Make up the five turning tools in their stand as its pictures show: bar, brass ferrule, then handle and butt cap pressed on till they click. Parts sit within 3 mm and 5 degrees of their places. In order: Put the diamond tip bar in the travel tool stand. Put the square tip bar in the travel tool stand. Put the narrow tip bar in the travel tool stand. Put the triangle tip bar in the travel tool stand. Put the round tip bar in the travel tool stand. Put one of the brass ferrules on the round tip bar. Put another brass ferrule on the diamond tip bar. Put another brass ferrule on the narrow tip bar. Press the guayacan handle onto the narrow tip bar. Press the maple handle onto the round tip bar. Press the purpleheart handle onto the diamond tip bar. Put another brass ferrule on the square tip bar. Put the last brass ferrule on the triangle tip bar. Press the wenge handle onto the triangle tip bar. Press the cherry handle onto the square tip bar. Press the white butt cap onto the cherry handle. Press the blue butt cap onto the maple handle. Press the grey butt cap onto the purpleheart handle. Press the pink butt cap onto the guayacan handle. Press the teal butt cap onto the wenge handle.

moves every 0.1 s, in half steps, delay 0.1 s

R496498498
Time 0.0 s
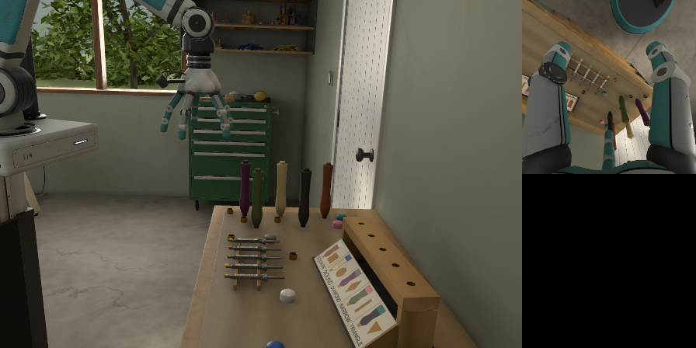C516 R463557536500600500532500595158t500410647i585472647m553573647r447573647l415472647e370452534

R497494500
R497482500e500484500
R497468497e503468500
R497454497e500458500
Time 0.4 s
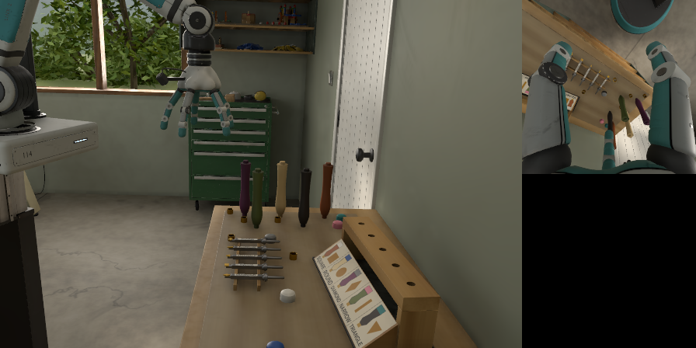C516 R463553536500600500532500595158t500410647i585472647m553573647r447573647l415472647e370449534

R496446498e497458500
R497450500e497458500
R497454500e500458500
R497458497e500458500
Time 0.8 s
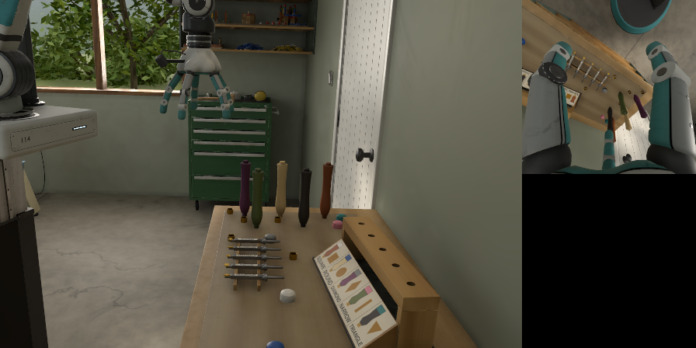C516 R463543536500600500532500595158t500410647i585472647m553573647r447573647l415472647e369440534

R497456497e500458500
R496458498e500458500
R497456500e500458500
R497458500e501458501
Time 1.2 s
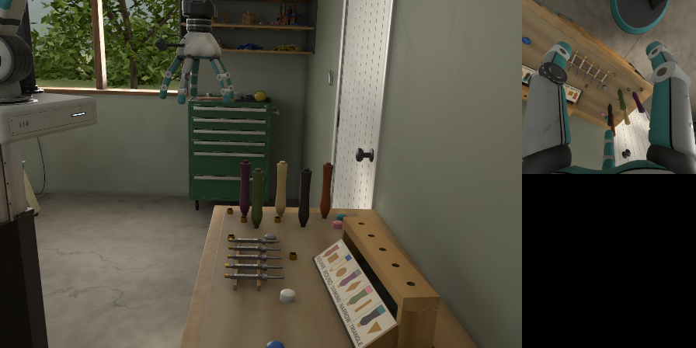C516 R463534536500600500532500595158t500410647i585472647m553573647r447573647l415472647e369430534

R496464498e503458500
R496476498e506466500
hold
hold
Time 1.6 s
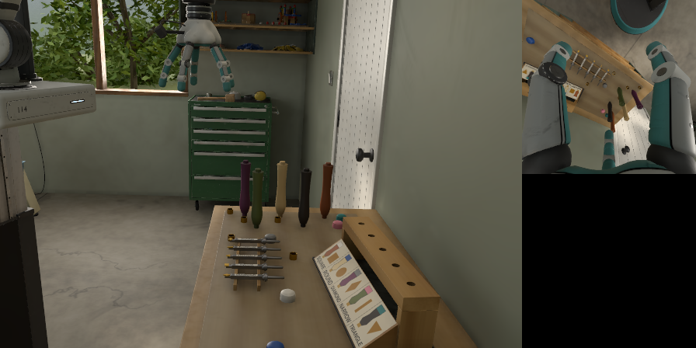C516 R463529536500600500532500595158t500410647i585472647m553573647r447573647l415472647e370424534

hold
hold
hold
B501499501
R497498497 B505495504
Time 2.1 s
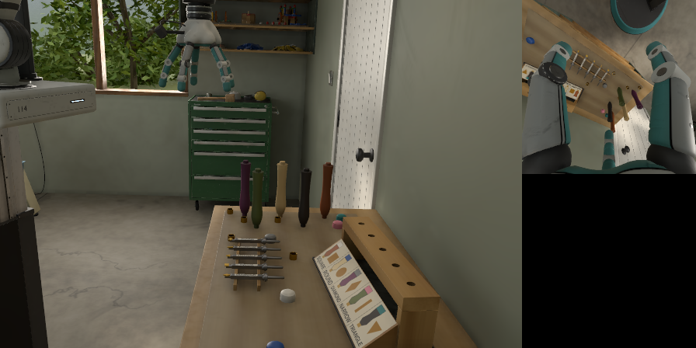C516 R463529536500600500532500595158t500410647i585472647m553573647r447573647l415472647e370424534

B513487511
B522479518
B530472524
B536466529
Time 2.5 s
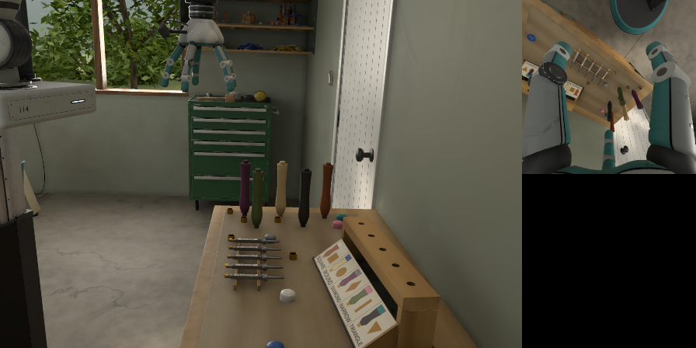C516 R466528533500600500529500596158t500410647i585472647m553573647r447573647l415472647e375424526

B541461534
B545458537
B548456539
B549455540
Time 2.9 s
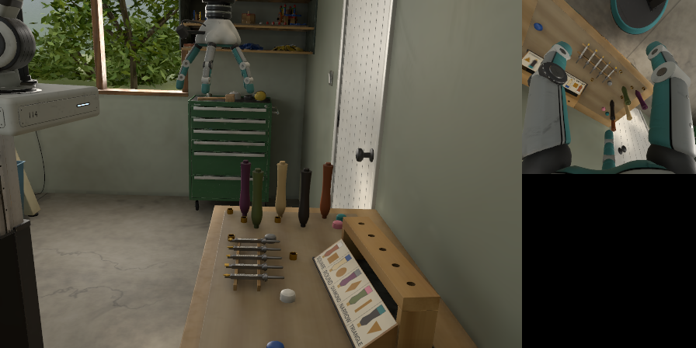C516 R479529525500600500519500598158t500410647i585472647m553573647r447573647l415472647e389424508

B549455540
B547457538
B543460535
B538464531
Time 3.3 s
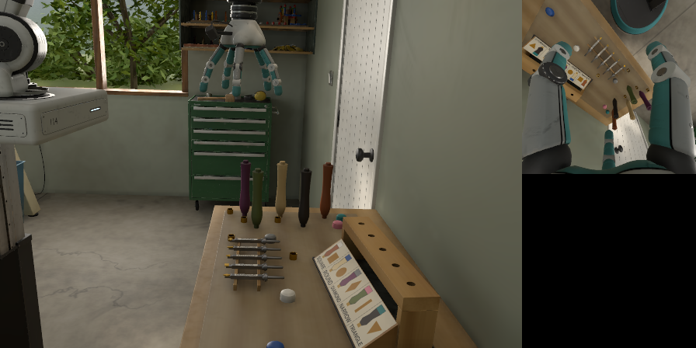C516 R494529518500600500507500600158t500410647i585472647m553573647r447573647l415472647e406424492

B531470527
B524477521
B517484514
B509492507
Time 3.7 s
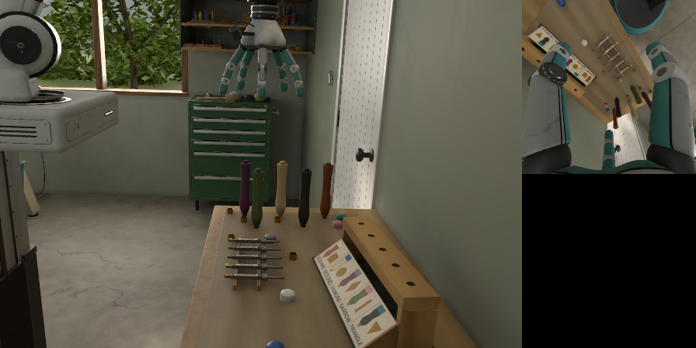C516 R503529515500600500500500600158t500410647i585472647m553573647r447573647l415472647e415424483

hold
hold
hold
hold
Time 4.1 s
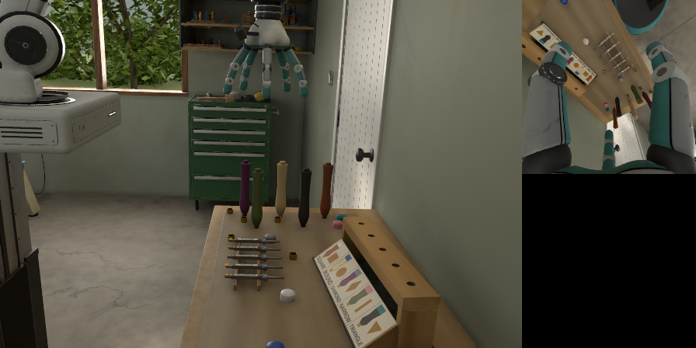C516 R503529516500600500499500600158t500410647i585472647m553573647r447573647l415472647e416424483

hold
hold
hold
hold
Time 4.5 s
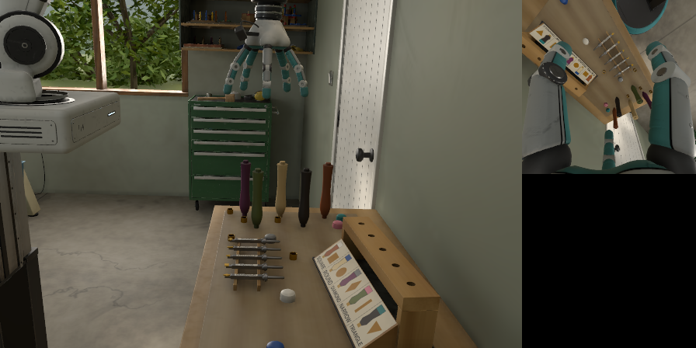C516 R504529515500600500499500600158t500410647i585472647m553573647r447573647l415472647e417424483

R499510496500506500500
R502526493500512500500
R506550489500522500500
R508572485500532500500
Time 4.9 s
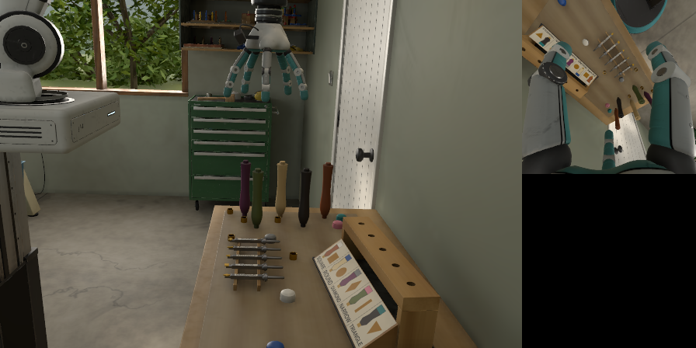C516 R504533515500600500505500600158t500410647i585472647m553573647r447573647l415472647e420425484

R511588482500538500500
R511594482501542499500
R511598482500544497500
R511598482499544499500
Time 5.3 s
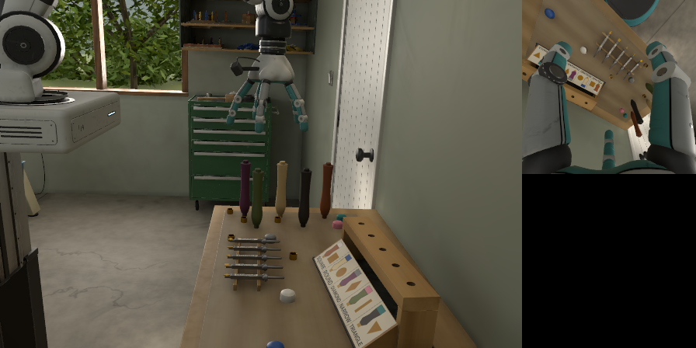C516 R507552511499600500534500594158t500410647i585472647m553573647r447573647l415472647e431430486

R512598481500544500500
R512598481501544499500
R511592482500542497500
R508580485500536497500
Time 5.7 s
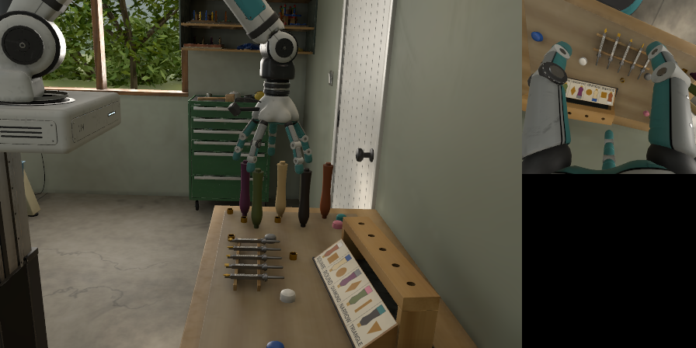C516 R510574508499600500563500578158t500410647i585472647m553573647r447573647l415472647e444439488

R503556489501526499500
R502534493500516500500
R500514494
hold
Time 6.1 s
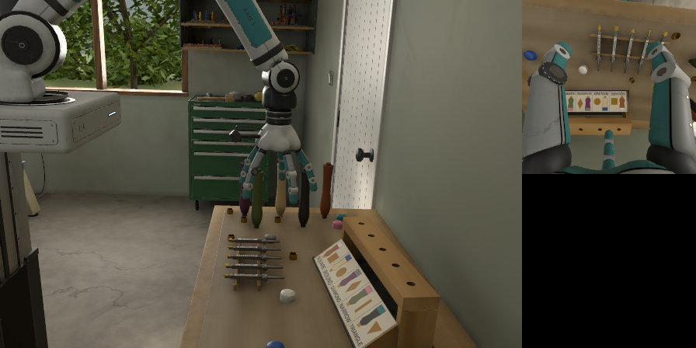C516 R512585506500600500575501566158t500410647i585472647m553573647r447573647l415472647e449444489

hold
hold
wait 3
R497496497
hold
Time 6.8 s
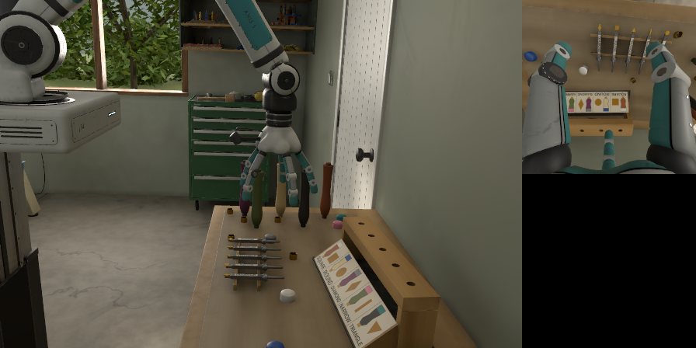C516 R512585506500600500575500566158t500410647i585472647m553573647r447573647l415472647e449444489

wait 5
Rt500502500i496502501m497496501r503496501l504502501
Rt500522506i483506505m490486505r510486505l517506505
Rt500528507i483505505m490486505r510486505l517505505
Rt500528506i483505504m489485504r511485504l517505504
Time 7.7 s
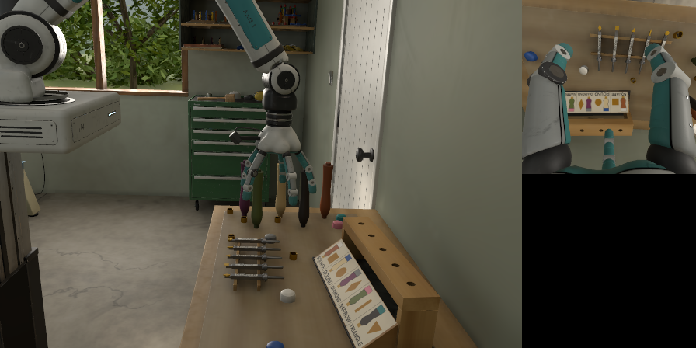C516 R512585506500600500575500566144t500422650i577475649m547565649r453565649l423475649e449444489

Rt500532501i483505503m489485503r511485503l517505503
Rt500535496i483506502m490486502r510486502l517506502
Rt500535491i483506500m492488500r508488500l517506500
Rt500533486i483506499m494492499r506492499l517506499
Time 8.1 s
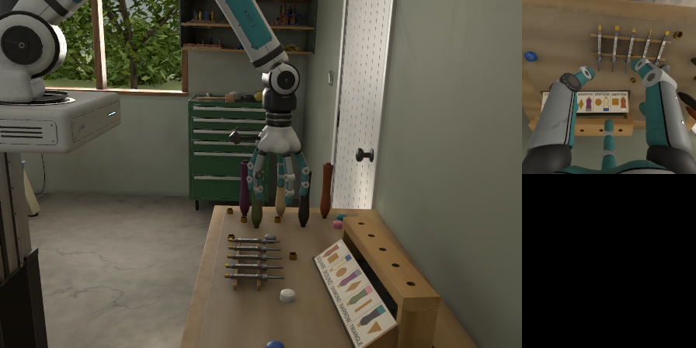C516 R512585506500600500575500566088t500464652i557482653m535548653r465548653l444482653e449444489

Rt500530483i483505499m496494499r504494499l517505499
Rt500525483i483505497m496495498r504495498l517505497
Rt500520485i483505496m496495498r504495498l517505496
Rt500517487i486505496m496495498r504495498l514505496
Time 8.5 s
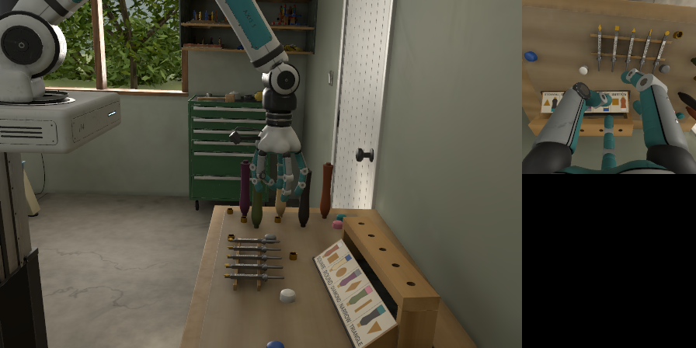C516 R512585506500600500575500566050t500500632i536488651m529540651r471540651l464488651e449444489

R497500497500502500500t500515489i490504497m497495498r503495498l510504497
R495510494500506500500t500514483i494502498m497495498r503495498l506502498
R490524493498514504500t500514477m497496497r503496497
R485548487497526508500t500510485m497497498r503497498
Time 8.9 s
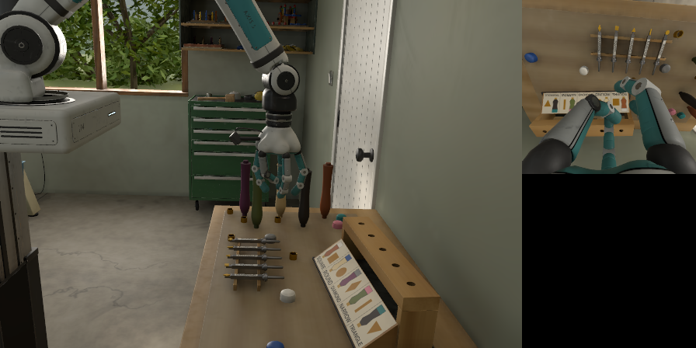C516 R511587506499600499577501563054t500520614i524492647m525534649r475534649l476492647e451445489

R482570481497538511500t500505489m498498498r502498498
R477588478495546515500
R474594475494548517500
R473596473492550515500
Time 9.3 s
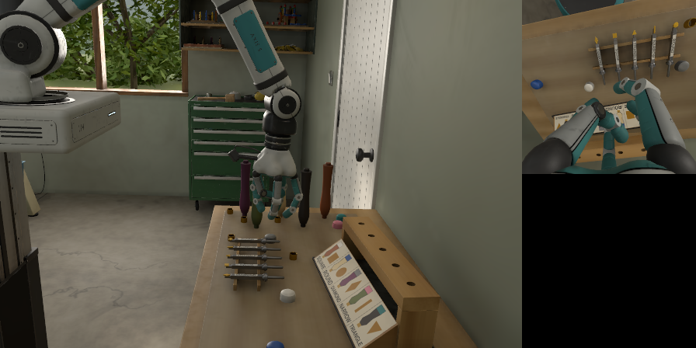C516 R507603502489599498592511538054t500528600i524492647m523531646r477531646l476492647e461457490

R474592475494548514500
R478576479495540513500t500500501
R484558485497530508500
R490542490498518504500
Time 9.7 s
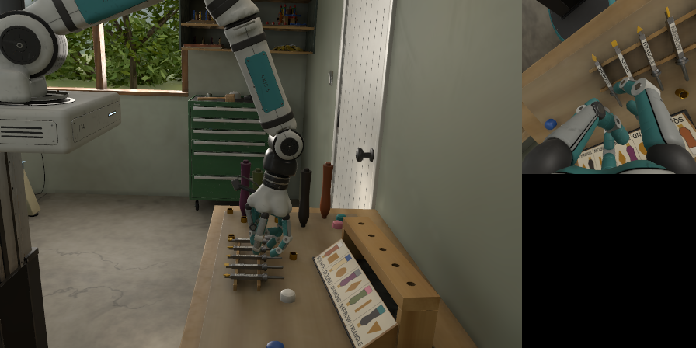C516 R502622497477597498597523507054t500528600i524492647m523531646r477531646l476492647e470471489

R493528495
R497514497500502500500
hold
hold
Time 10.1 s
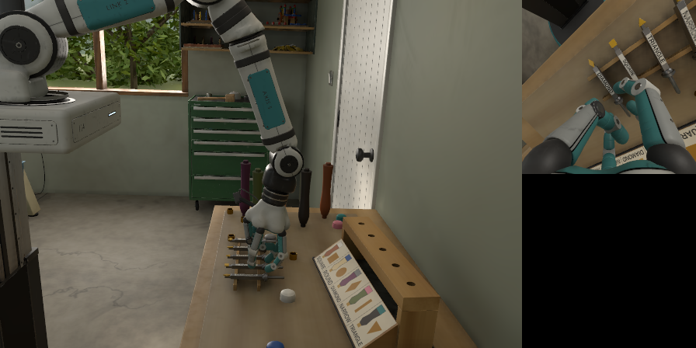C516 R501627497476597499597524501054t500528600i524492647m523531646r477531646l476492647e471475489

hold
hold
hold
R500510497
R502522496501500499500
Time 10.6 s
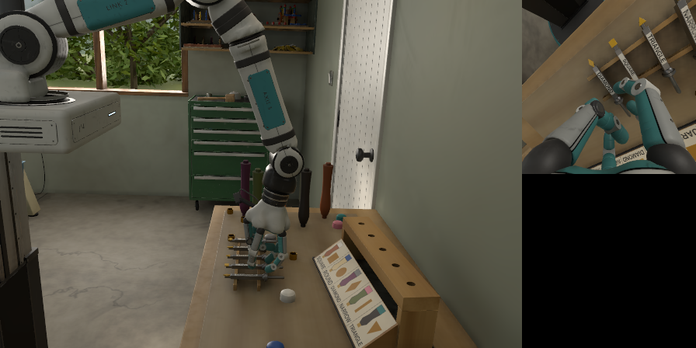C516 R501627497476597499597524501054t500528600i524492647m523531646r477531646l476492647e472476488

R500532497
R500536497
R499534499
R499526499
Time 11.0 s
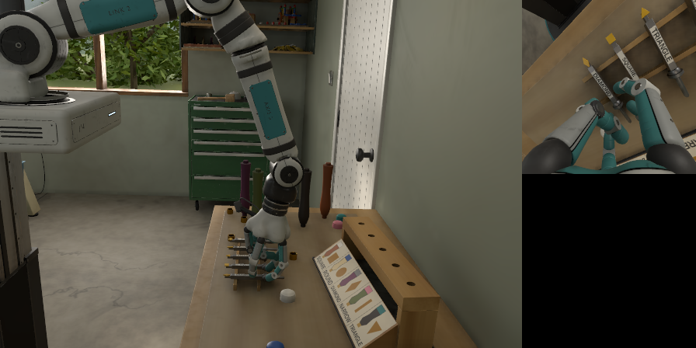C516 R502635496476597500597524501054t500528600i524492647m523531646r477531646l476492647e474482489

R499516499
R497508497
hold
hold
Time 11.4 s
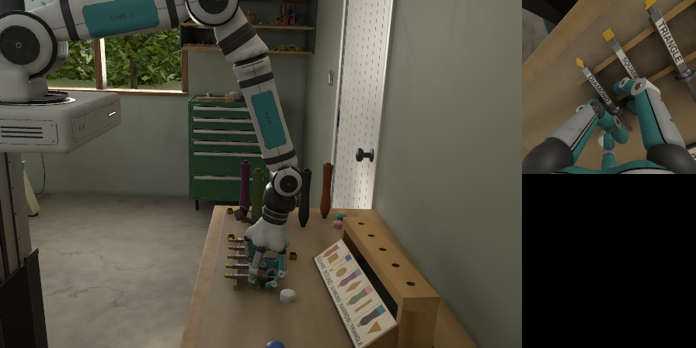C516 R502638496476597500597524501054t500528600i524492647m523531646r477531646l476492647e475484489

hold
Ri493502500l507502500
hold
Ri493502500l507502500
Ri493502500l507502500
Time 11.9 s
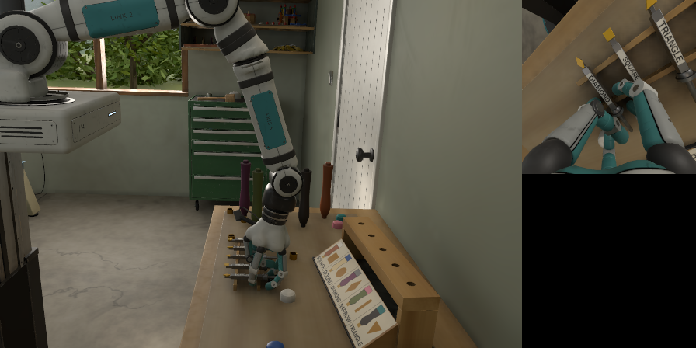C516 R502638496476597500597524501054t500528600i519494647m523531646r477531646l481494647e475484489

Ri493502500l507502500
Ri493502499l507502499
Ri493502499l507502499
Ri495502499l505502499
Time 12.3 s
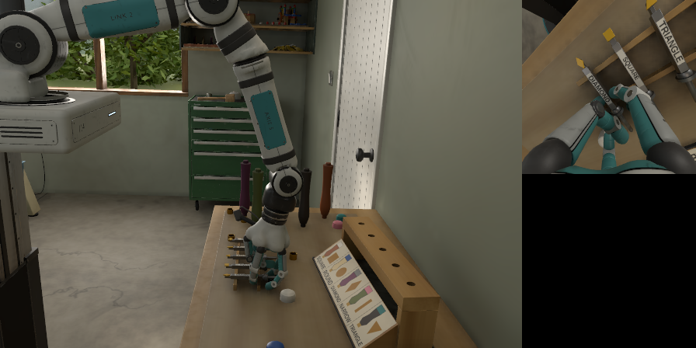C516 R502638496476597500597524501054t500528600i512496648m523531646r477531646l488496648e475484489

Ri492503497l508503497
Ri490504496l510504496
Ri489504495l511504495
Ri487503493l513503493
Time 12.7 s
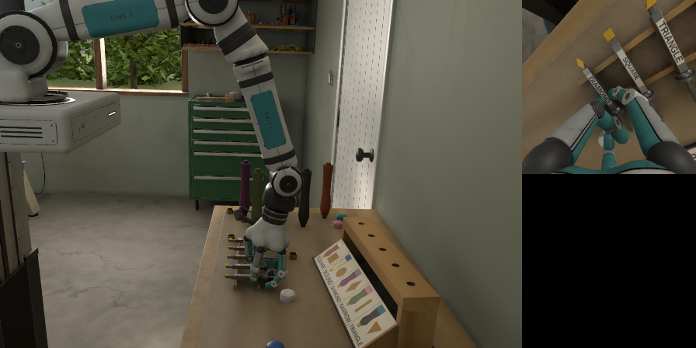C516 R501638496476597500597524501054t500528600i511498649m523531646r477531646l490498649e475484489

R499498499i485502492l514502492
R500490500i486501492l514501492
R501478499
R510462496502500493500
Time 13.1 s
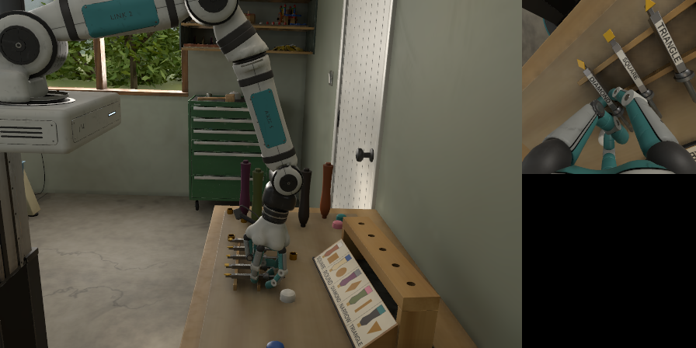C516 R502636497476597500597524501054t500528600i510498648m523531646r477531646l490498648e474482489

R524450494502500482500
R550440498503500468500
R571436503505498455500
R586432508506496445500
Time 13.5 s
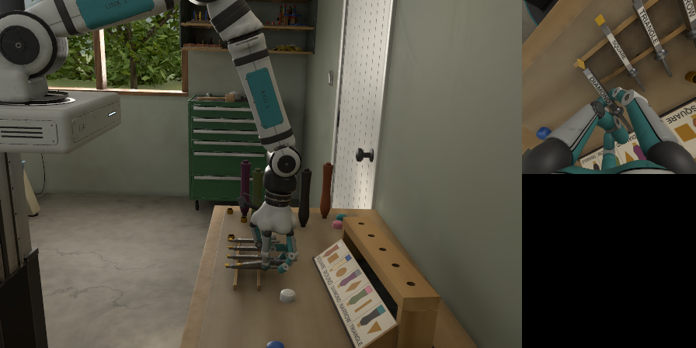C516 R513624497499600502600501502054t500528600i510498648m523531646r477531646l490498648e469470487

R591428513507496437500
R594426516507494434500
R594428516505494435500
R597428511505496435500
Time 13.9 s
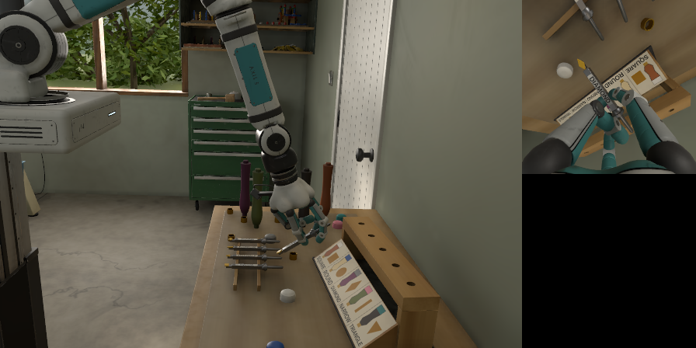C516 R535609500544590507590456505054t500528600i510498648m523531646r477531646l490498648e464461487

R599430501504500434500
R597430484504502434500
R590432468503504435500
R583442451501508436500
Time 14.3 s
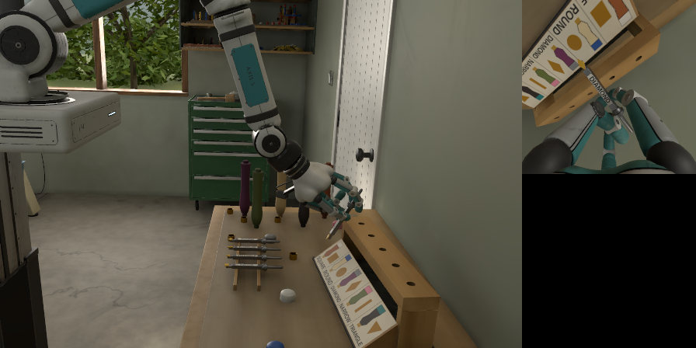C516 R557593498580560509560420503054t500528600i510498648m523531646r477531646l490498648e466463486

R572456439499510441500
R552480441499508452500
R533500450497508465500
R515514469499506479500
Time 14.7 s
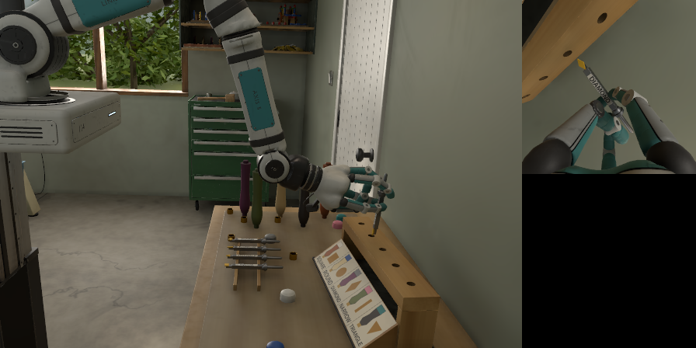C516 R570587487596528503528404501054t500528600i510498648m523531646r477531646l490498648e472475481

R503518486499502490500
R499512496
hold
hold
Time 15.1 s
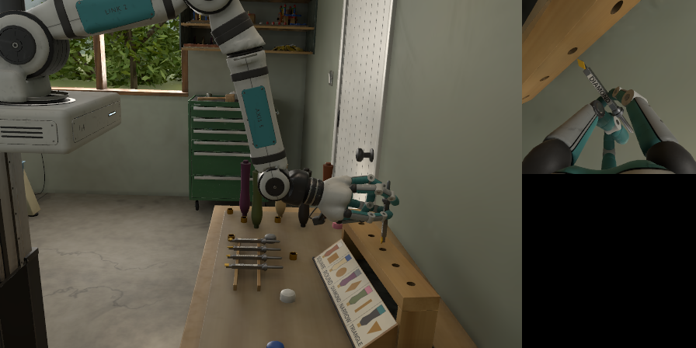C516 R570590485597524502524403501054t500528600i510498648m523531646r477531646l490498648e474479481

hold
hold
hold
hold
R497502497
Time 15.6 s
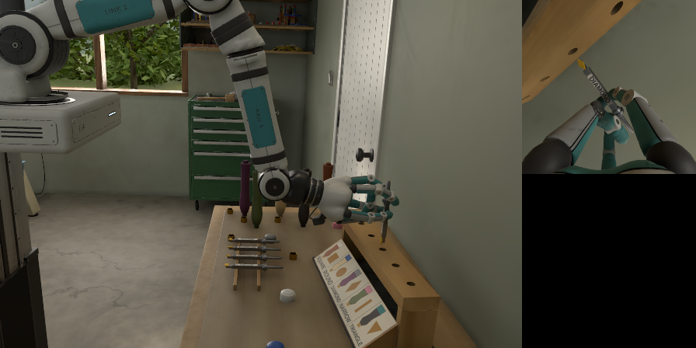C516 R570590485597524502524403501054t500528600i510498648m523531646r477531646l490498648e474479481

R497508494503500500500
R497514494
R497518497
R497524500
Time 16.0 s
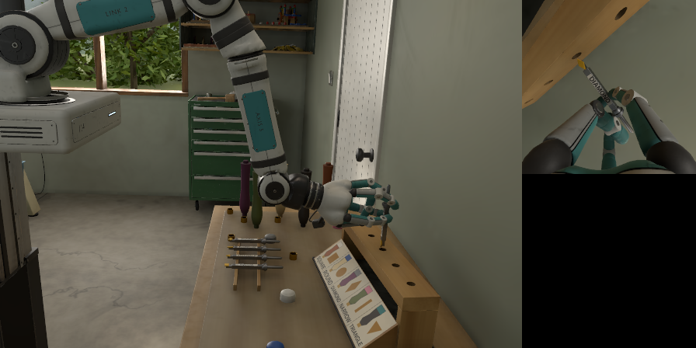C516 R570593485597525502525403500054t500528600i510498648m523531646r477531646l490498648e475482480

R499528499
R497534497
R497538497
R497540497
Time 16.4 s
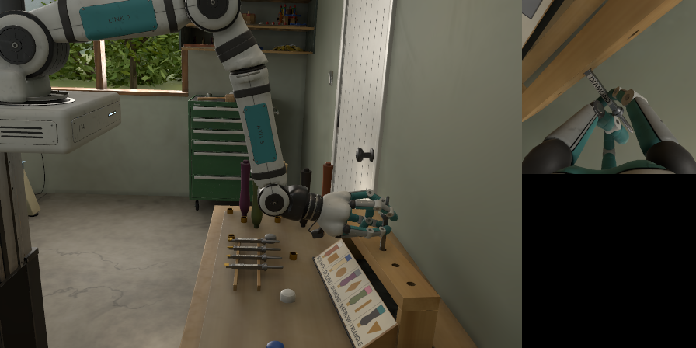C516 R570601485597525502525403500054t500528600i510498648m523531646r477531646l490498648e477489481

R497534497
R497524497
R496516498
hold
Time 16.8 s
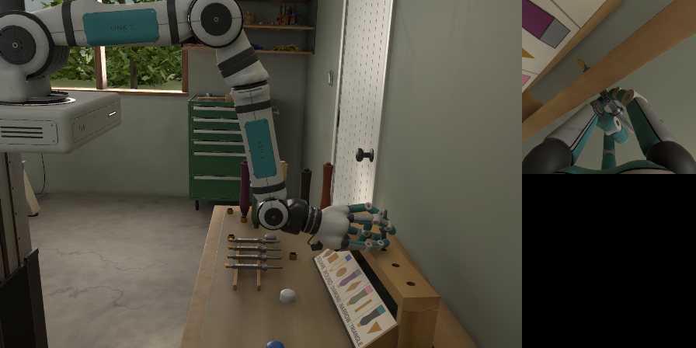C516 R570607485597524502524403500054t500528600i510498648m523531646r477531646l490498648e478495481

hold
hold
Ri507498501l493498501
hold
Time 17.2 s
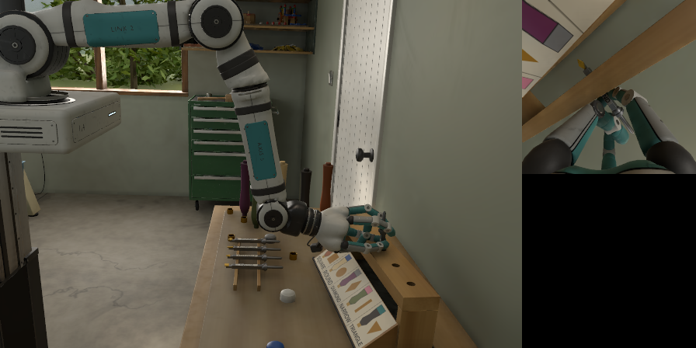C516 R570607485597524502524403500054t500528600i511497648m523531646r477531646l489497648e478495481

Ri507498501l493498501
Ri507498500l493498500
R499498499i507498500l493498500
Ri506498500l493498500
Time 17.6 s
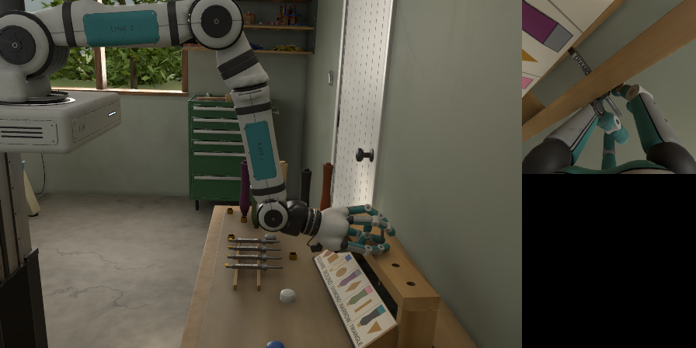C516 R570607485597524502524403500054t500528600i519495649m523531646r477531646l481495649e478495481

Ri503498499l496498499
Rl499499498
Ri500499498
hold
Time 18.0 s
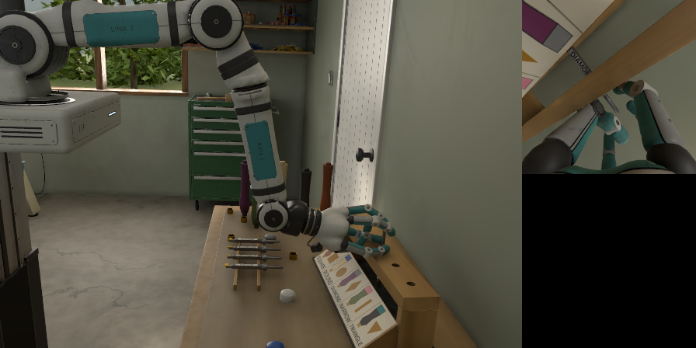C516 R570607485597524502524403500054t500528600i522493648m523531646r477531646l477493647e478495481

Ri501500499
hold
Ri501500500
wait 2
R496488498
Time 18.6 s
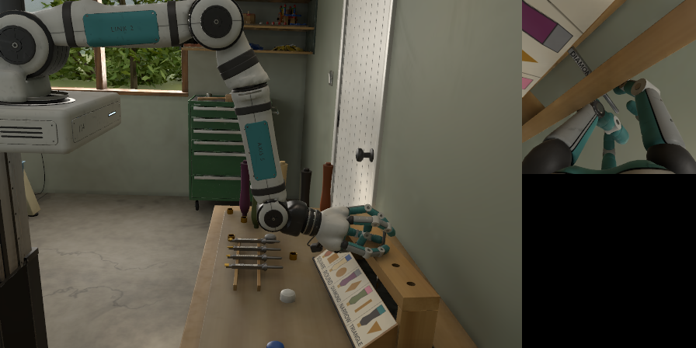C516 R570608485597525502525403500054t500528600i523493647m523531646r477531646l477493647e478495481

R493480498500500503500
R481476504501500513500
R466478510502498526500
R447482519503498538500
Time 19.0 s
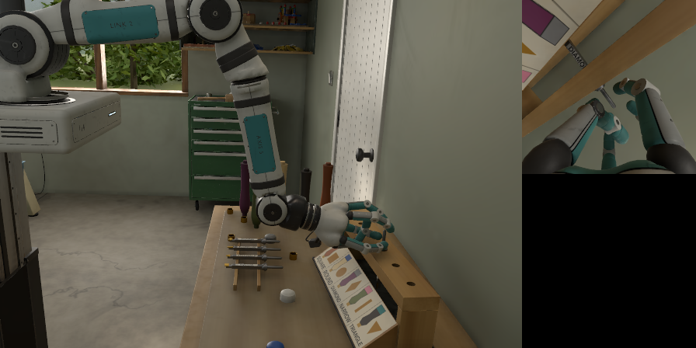C516 R568604486595531502531405500054t500528600i523493647m523531646r477531646l477493647e476486481

R433490524504498548500
R424502527505498553500
R421514527504498554500
R420524528502498555500
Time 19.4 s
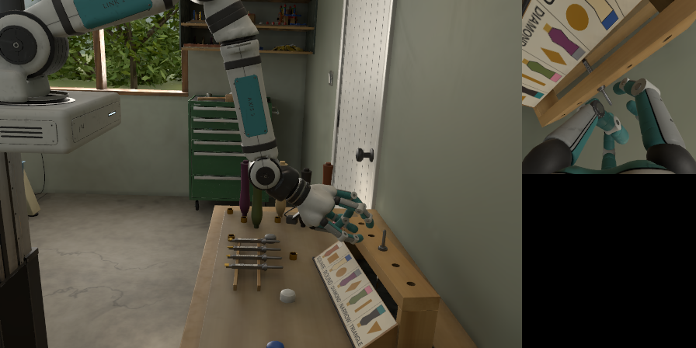C516 R553605491579561505561421498054t500528600i523493647m523531646r477531646l477493647e469468484

R420526528502498555500
R421526527502500552500
R422528528502500552500
R422530531501498554500
